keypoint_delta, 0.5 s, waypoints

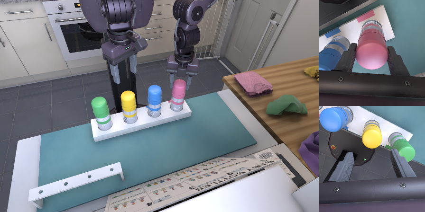R -99 393 503, 0 100 0, -64 0 -77, 64. L 98 500 575, 0 100 0, 99 0 -17, 51. Base. Camera 670, 2 73 68, 100 -3 0

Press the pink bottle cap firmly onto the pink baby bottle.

R500500500500500500500500500 L500502500514501498488501502 B500500500
